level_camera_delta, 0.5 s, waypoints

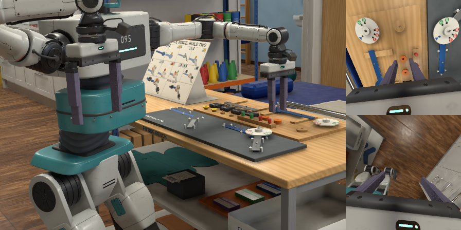R -187 283 1194, 0 100 0, -54 0 -84, 128. L 361 450 1856, 0 100 0, -84 0 -55, 42. Base. Camera 522, -1 24 97, 100 4 0

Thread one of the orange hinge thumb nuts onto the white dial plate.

R500500500 L500544501500500500500
